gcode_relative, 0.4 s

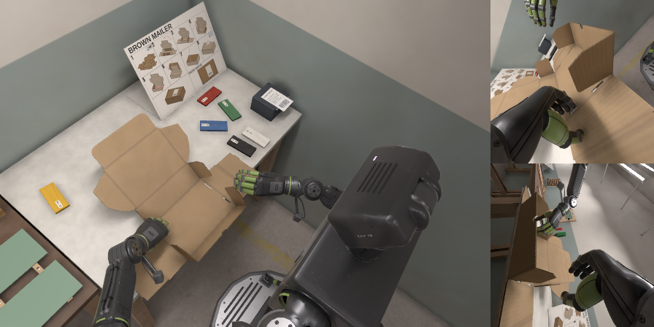R 365 -153 925, 87 1 -49, 27 82 50, 40, tips 15 19 124, 21 74 125, 4 75 126, -12 75 122, -27 77 109. L 479 142 819, 27 -5 -96, 2 100 -4, 46, tips 15 -17 124, 20 -78 125, 4 -78 125, -12 -78 122, -27 -80 110. Base. Camera 122 365 1883, 24 -50 -83, -79 -59 13

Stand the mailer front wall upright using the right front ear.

T1 G91 G1 X9.8 Y7.0 Z-1.3 A-11.4 B8.7 C6.5 S40.2
T2 G91 G1 X0.3 Y-0.4 Z-0.1 A0.0 B0.0 C0.0 S47.6
